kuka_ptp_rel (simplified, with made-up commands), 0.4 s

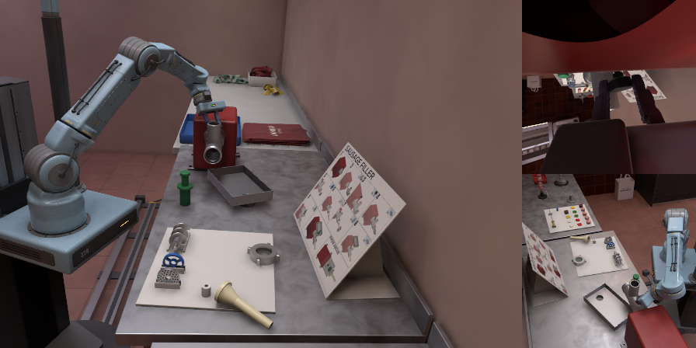R joints -66 41 20 77 -78 104 -80, 293 518 1036, 50 -33 -80, 60 80 5, 29. Torso joints 501. Base. Camera 926 -817 1487, -28 88 -39, 94 33 7

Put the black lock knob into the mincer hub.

PTP_REL {A1 -0.04, A2 0.01, A3 0.02, A4 0.31, A5 0.01, A6 -0.50, A7 0.75}
GRIP(0.2)
